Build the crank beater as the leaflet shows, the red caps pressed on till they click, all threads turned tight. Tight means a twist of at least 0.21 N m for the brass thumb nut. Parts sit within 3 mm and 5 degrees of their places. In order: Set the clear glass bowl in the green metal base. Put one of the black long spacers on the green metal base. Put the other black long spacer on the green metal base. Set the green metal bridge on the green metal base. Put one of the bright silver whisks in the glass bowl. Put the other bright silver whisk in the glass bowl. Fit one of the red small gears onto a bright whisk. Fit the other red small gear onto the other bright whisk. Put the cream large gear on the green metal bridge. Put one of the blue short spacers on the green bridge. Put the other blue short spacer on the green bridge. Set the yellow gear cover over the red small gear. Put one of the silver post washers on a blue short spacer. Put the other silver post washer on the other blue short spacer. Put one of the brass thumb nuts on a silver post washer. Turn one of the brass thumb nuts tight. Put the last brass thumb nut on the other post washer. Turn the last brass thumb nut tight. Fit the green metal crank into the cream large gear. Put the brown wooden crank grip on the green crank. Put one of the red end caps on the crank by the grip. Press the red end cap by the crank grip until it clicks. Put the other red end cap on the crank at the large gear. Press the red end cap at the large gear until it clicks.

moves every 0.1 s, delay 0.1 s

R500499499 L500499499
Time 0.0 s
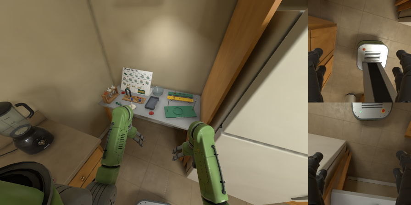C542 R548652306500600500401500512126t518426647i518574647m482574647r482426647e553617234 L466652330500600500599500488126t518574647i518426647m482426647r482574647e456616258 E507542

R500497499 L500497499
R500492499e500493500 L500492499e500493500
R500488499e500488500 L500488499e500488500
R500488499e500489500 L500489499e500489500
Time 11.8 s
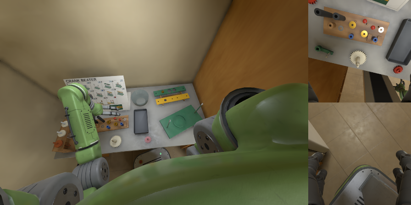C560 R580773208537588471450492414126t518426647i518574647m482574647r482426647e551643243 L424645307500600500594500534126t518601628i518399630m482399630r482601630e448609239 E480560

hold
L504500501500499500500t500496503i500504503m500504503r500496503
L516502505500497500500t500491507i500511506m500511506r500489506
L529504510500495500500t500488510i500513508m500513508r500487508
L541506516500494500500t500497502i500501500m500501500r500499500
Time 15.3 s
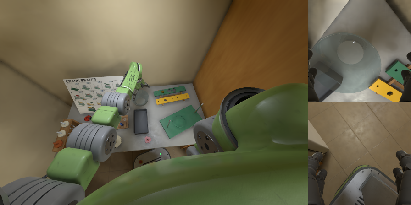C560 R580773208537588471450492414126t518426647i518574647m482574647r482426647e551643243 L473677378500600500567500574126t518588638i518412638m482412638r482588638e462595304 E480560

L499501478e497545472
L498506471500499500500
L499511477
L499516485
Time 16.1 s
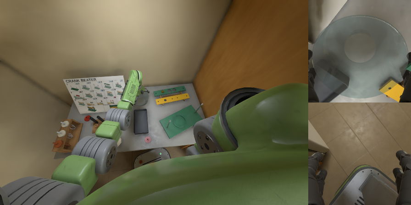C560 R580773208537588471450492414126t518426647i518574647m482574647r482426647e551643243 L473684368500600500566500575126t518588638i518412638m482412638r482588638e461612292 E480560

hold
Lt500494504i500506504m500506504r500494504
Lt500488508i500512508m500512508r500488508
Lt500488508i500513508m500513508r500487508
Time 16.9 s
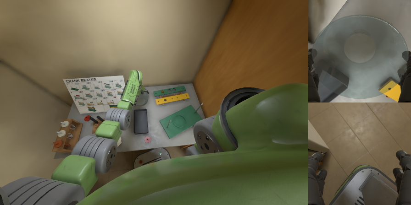C560 R580773208537588471450492414126t518426647i518574647m482574647r482426647e551643243 L473684368500600500566500575126t519582642i518419642m482421643r482582642e461612293 E480560

L500485498m500504502
L500480499
L500485499t500495502i500510504m500508503r500489504
L499494498t500494503i500512505m500509504r500488505
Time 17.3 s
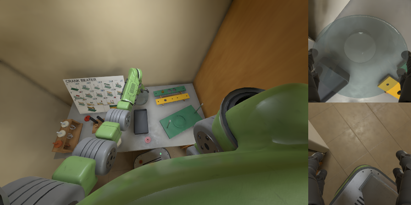C560 R580773208537588470450492414126t518426647i518574647m482574647r482426647e551643243 L473680368500600500566500575126t519581642i518419642m482421643r482581642e461612292 E480560

Lt500493503i500514505m500511504r500487505
Lt500492503i500515505m500512504r500486505
L504494500t500491503i500516506m500513505r500485506
L512486501t500490504i500517506m500514505r500483506
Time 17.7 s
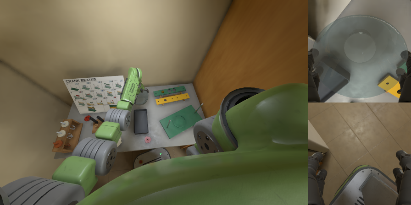C560 R580773208537588471450492414126t518426647i518574647m482574647r482426647e551643243 L473679368500600500566500575126t519580643i518421643m482422643r482579643e461612292 E480560

L526482502501501500500t499490504i500519507m500515506r500481507
L539486503t499489504i500521507m500517506r500480507
L549491502500502500500t500488504i500522507m500518506r500478507
L553494501500502500500t500487505i500524508m500520507r500477508
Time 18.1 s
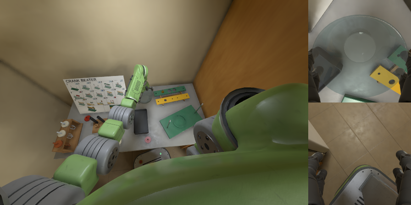C560 R580773208537588471450492414126t518426647i518574647m482574647r482426647e551643243 L485674370500600500567500574126t518579643i518421643m482422644r482579643e466609294 E480560

L553496496500502500500t500486505i500525508m500521507r500476508
L553496492500502500500
L551495488
L550495484501502499500
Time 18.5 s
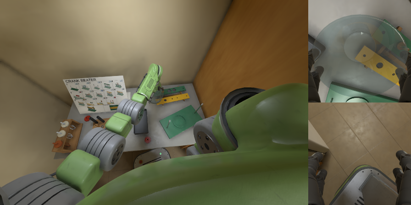C560 R580773208537588470450492414126t518426647i518574647m482574647r482426647e551643242 L506673368499600500569501572126t519578643i518421643m482423644r482579643e477601296 E480560

L548496479
L547496474500502500500
L544496470500502500500
L541496466
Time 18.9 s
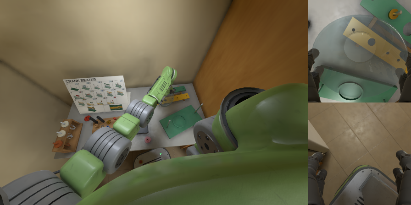C560 R580773208537588471450492414126t518426647i518574647m482574647r482426647e551643243 L526672359499600500571501570126t519578643i518421643m482423644r482579643e487598294 E480560

L537497462500502500500
L535496459
L531496456500502500500
L528496453
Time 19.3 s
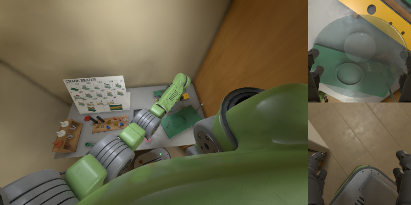C560 R580773208537588471450492414126t518426647i518574647m482574647r482426647e551643243 L542671344499600500572501569126t519578643i518421643m482423644r482579643e494604284 E480560

L524498452500502500500
L521500452
L515505458499502500500
L510511468
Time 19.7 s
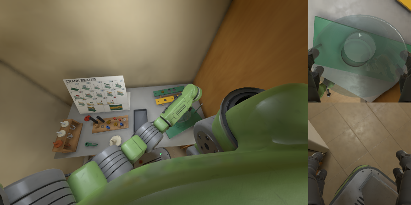C560 R580773208537588471450492414126t518426647i518574647m482574647r482426647e550643243 L551671325499600501574500567126t519578643i518421643m482423644r482579643e496612273 E480560

L505512481t499486505m501520506
L502507491
hold
hold
